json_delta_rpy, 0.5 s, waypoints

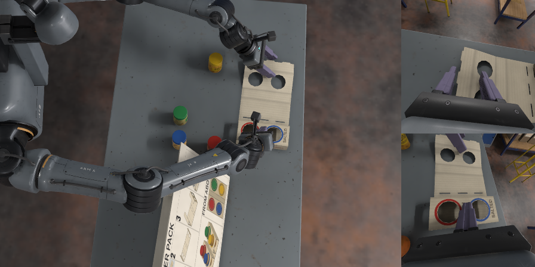R 728 -64 53, 34 58 -74, 93 -11 34, 0. L 772 172 31, 63 -14 -76, -17 -98 3, 55. Base. Camera 460 -774 1965, 4 35 -94, 100 -4 2

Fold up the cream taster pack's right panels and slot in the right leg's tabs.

{"right": {"position": {"x": -2.7, "y": -0.2, "z": -10.4}, "rotation": {"roll": -0.6, "pitch": 0.5, "yaw": -0.2}}, "left": {"position": {"x": -2.3, "y": -10.2, "z": -2.3}, "rotation": {"roll": 5.4, "pitch": -0.7, "yaw": -0.2}, "grip": 0.51}, "base": {"forward": 0.0, "left": 0.1, "turn_left": 0.0}}
